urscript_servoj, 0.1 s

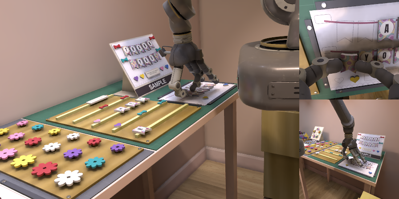R joints 8 35 -41 129 33 31 30, 335 -309 15, -4 -9 -100, -47 -88 9, 21, tips 0 -24 158, 30 118 163, 0 21 160, -30 118 163. Torso joints 715. Camera 151 700 321, 29 -91 -30, -96 -28 -9
servoj([0.1435, 0.6128, -0.7156, 2.2571, 0.5693, 0.5409, 0.5211])
rq_move(220)
set_thumb([0.000, -0.024, 0.158])
set_index([0.030, 0.118, 0.163])
set_middle([0.000, 0.021, 0.160])
set_ring([-0.030, 0.118, 0.163])
set_torso([0.715])

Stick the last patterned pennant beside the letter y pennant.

servoj([0.1617, 0.6255, -0.6941, 2.2562, 0.5912, 0.5231, 0.5115])
rq_move(225)
set_thumb([0.000, -0.023, 0.157])
set_index([0.030, 0.120, 0.161])
set_middle([0.000, 0.019, 0.159])
set_ring([-0.030, 0.120, 0.161])
